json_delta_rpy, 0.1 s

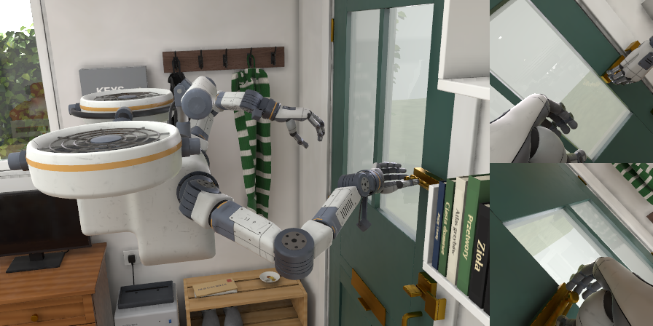R 621 -131 1408, 100 -1 0, 1 97 -24, 38, tips 14 20 124, 21 73 125, 4 73 125, -13 74 121, -27 76 109. L 431 112 1479, 48 -9 -87, -81 32 -48, 32, tips 15 -24 124, 21 -70 125, 4 -71 125, -13 -71 122, -27 -73 109. Camera 2 -1208 1821, 16 95 -28, 98 -17 -4

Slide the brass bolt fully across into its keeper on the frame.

{"right": {"position": {"x": -0.2, "y": -10.0, "z": 0.7}}, "left": {"grip": 0.34}}
